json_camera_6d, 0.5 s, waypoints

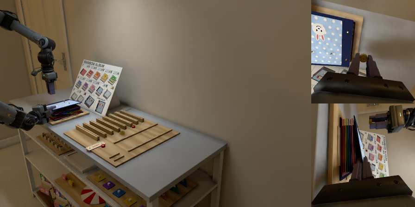R -559 29 1365, 25 -28 93, -9 -96 -26, 6. L -633 -72 1522, 1 94 34, -71 -23 66, 23. Base. Camera 555, -1 -94 -34
{"right": {"position": [-0.559, 0.029, 1.365], "rotation": [-0.963, 0.020, 0.268, -0.093, -0.960, -0.264], "gripper": 0.006}, "left": {"position": [-0.633, -0.072, 1.522], "rotation": [-0.703, 0.252, -0.665, -0.711, -0.232, 0.664], "gripper": 0.023}, "base": [0.000, 0.000, 0.000]}

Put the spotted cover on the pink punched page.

{"right": {"position": [-0.559, 0.029, 1.365], "rotation": [-0.963, 0.020, 0.268, -0.094, -0.959, -0.266], "gripper": 0.000}, "left": {"position": [-0.633, -0.050, 1.478], "rotation": [-0.703, 0.252, -0.665, -0.711, -0.232, 0.664], "gripper": 0.019}, "base": [0.000, 0.000, 0.000]}
